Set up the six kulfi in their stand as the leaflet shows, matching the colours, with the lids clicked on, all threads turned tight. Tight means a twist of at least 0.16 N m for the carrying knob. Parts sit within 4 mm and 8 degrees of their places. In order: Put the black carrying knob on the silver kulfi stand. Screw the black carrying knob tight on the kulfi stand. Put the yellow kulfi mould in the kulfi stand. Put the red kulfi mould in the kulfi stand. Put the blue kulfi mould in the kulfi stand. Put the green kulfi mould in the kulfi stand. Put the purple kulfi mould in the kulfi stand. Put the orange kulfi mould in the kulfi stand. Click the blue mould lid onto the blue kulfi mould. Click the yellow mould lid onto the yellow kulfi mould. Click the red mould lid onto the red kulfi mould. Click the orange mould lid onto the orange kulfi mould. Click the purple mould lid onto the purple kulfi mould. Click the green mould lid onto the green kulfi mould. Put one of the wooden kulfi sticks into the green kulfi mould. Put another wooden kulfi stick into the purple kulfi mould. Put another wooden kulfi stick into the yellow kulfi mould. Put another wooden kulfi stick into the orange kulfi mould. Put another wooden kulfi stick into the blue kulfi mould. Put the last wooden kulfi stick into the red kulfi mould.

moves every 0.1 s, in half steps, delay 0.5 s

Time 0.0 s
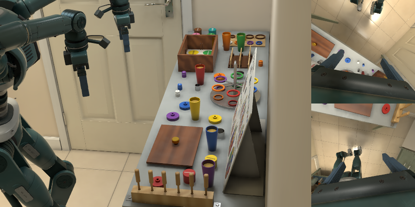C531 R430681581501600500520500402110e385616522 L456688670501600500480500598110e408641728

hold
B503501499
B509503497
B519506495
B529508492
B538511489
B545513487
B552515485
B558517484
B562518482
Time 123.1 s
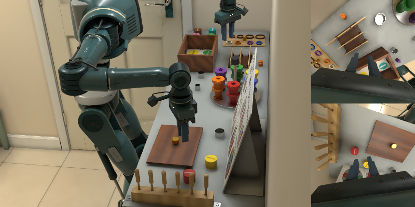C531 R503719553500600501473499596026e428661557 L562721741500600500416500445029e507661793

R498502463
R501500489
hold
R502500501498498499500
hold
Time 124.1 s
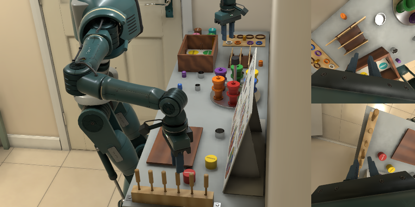C531 R498720521500600500472500596026e432662557 L562721741500600500416500445029e507661793

R500532500
R500522500
hold
R500504500
hold
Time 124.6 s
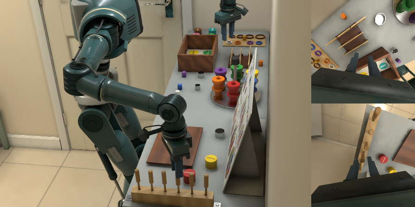C531 R498725521500600500472500596026e431662557 L562721741500600500416500445029e507661793

R500500500500502500474
hold
R500500500500500500500
hold
hold
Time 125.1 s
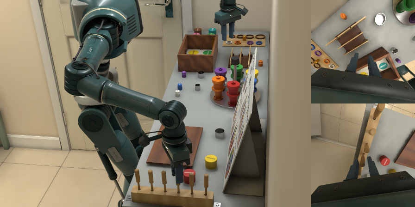C531 R498729521500600500472500596026e432662557 L562721741500600500416500445029e507661793

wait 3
R500462500
R500422500
R500392500e494502499
R504380506e505504498
R512388530e512502499
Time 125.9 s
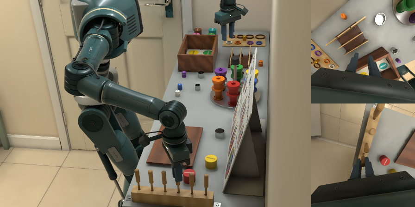C531 R498729521500600500472500596012e432661557 L562721741500600500416500445029e507661793

R520408559
R528436589
R533462611
R536484624
R537496627
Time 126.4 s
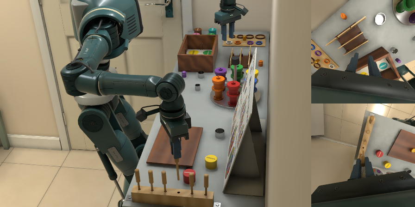C531 R498706523501600500472500596012e431662557 L562721741500600500416500445029e507661793

R537502629
R537506629
R538510627504500502500
R537510627
R536508628
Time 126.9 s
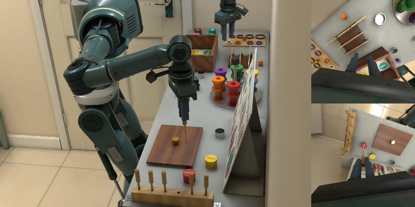C531 R506693549500600499472501596012e434661556 L562721741500600500416500445029e507661793

R537508627e583492511 Le502500501
R537508627e591490518
R537508627e597492525
R536508624e604494537
R536506624e606492547
